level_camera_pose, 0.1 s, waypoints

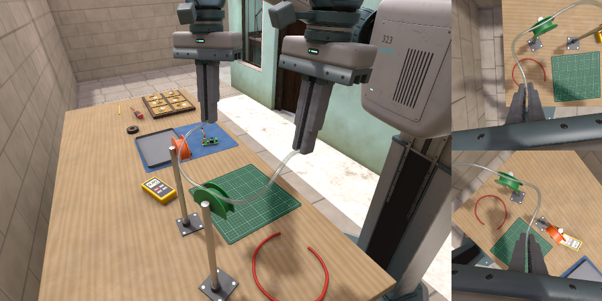R -47 234 509, -5 99 -11, -90 1 43, 6. L 122 234 378, -10 99 -7, -55 0 84, 6. Camera 606, -3 54 84, 100 5 0
R488558377495599489410501543006 L531559344490599493445500584006

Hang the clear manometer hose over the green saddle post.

R499571386496599489410502543000 L537571349490599494445500583000
